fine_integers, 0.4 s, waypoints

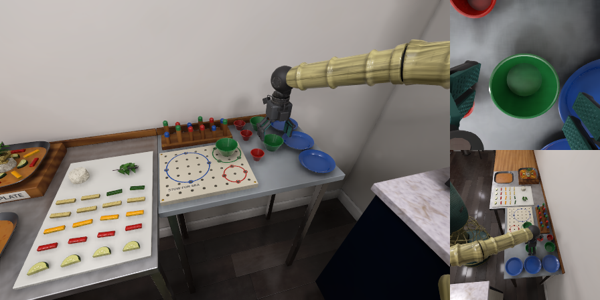R 826 -257 52, 0 -1 -100, 17 -99 1, 104. Base. Head -4 39. Camera 136 -7 546, 77 -5 -63, -7 -100 0
82641,-25680,5198,31249,2667,-23,10418,0,0,0,-702,6809

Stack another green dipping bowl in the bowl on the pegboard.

82788,-25541,3059,31245,2666,-16,10416,6,0,4,-708,6809
